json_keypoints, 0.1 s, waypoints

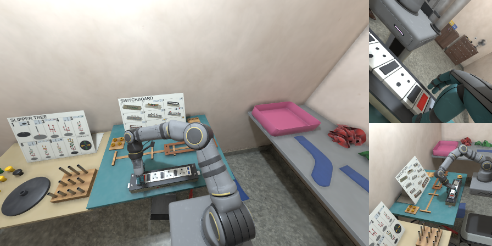R 313 304 76, 0 2 -100, -100 1 0, 55, tips 13 6 105, 18 73 105, 3 73 105. Base. Head -10 44. Camera 21 145 695, 71 -13 -69, -17 -98 0
{"arm": {"points": [312.8, 300.8, 195.6, 350.0, 303.2, 75.6, 275.4, 303.9, 75.6], "thumb": [12.8, 5.7, 104.6], "index": [17.7, 72.6, 105.4], "middle": [3.3, 73.2, 105.3]}, "base": [0.0, 0.0, 0.000], "head": [-0.173, 0.766]}

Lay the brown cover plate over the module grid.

{"arm": {"points": [327.7, 294.2, 214.5, 365.0, 293.2, 94.5, 290.7, 300.5, 94.5], "thumb": [12.9, 5.8, 104.7], "index": [18.0, 72.2, 105.4], "middle": [3.3, 73.0, 105.3]}, "base": [0.1, -0.4, 0.000], "head": [-0.164, 0.770]}
